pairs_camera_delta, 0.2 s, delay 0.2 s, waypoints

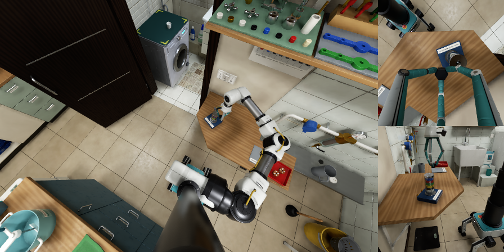R 264 -76 1076, 0 36 93, 28 -90 35, 25, tips 0 -18 198, 17 10 199, -17 10 199. Base. Camera 1963, 0 -36 -93

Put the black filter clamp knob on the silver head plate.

position x=-31 y=-45 z=+22 rotation rx=+0.1 ry=-5.3 rz=-14.2 grip=-15 thumb thumb_x=+0 thumb_y=+15 thumb_z=-5 index index_x=-21 index_y=-12 index_z=-8 middle middle_x=+21 middle_y=-12 middle_z=-9 | base forward=+0 left=+0 turn_left=+0.0
